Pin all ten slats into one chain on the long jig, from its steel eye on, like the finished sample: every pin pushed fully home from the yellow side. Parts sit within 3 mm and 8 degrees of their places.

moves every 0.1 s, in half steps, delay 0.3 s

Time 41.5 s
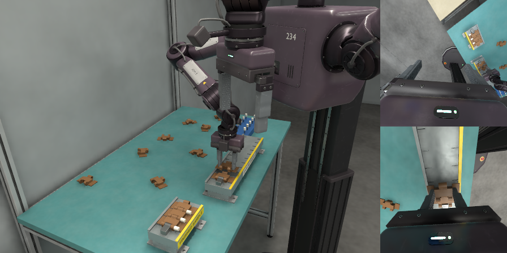C524 R530647492500600500589500455043e490554551 L522552379500600500461500592110e598477373

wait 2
R502498499
R502500499
R502504499
R503506500
R504508502
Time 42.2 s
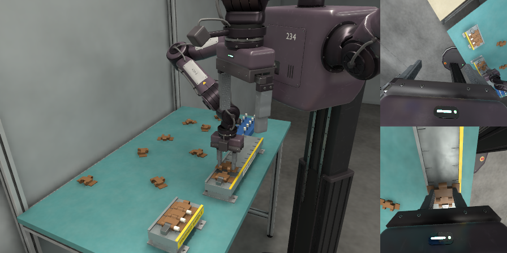C524 R530647492500600500589500455043e490554551 L522551379500600500461500592110e598477373

R503510503
R501512502
R501510502
R501510502
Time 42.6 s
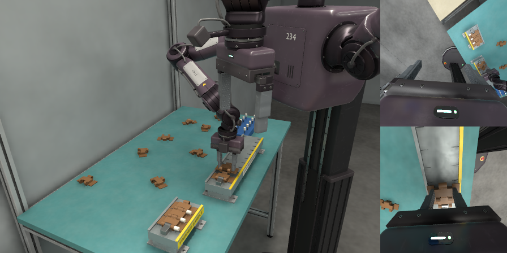C524 R530649492500600500589500455043e491555550 L522552379500600500461500592110e598477373

R501510502
R501508502
hold
R503500500
